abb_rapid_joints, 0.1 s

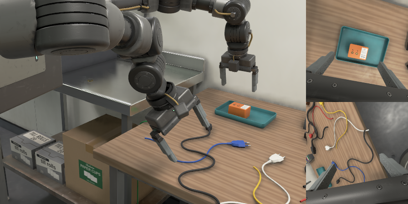R joints 103 -8 -106 95 -55 -16 -139, 515 147 152, 37 36 -85, -38 -78 -50, 110. L joints 106 61 -120 62 -75 0 -12, 529 683 130, 9 23 -97, 97 -23 3, 110. Torso joints 710. Base. Camera 734 -580 547, -37 85 -37, 91 41 3
T_ROB_R: MoveAbsJ [103.3,-8.1,-106.3,95.0,-54.6,-15.5,-138.9], vmax, fine, tool0;
T_ROB_R: g_MoveTo 109.6;
T_ROB_L: MoveAbsJ [106.4,60.9,-120.0,62.4,-74.8,0.5,-11.8], vmax, fine, tool0;
T_ROB_L: g_MoveTo 109.7;
Set_torso [709.6];
Set_base [0.0,0.0,0.0];

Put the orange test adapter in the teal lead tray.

Stop;
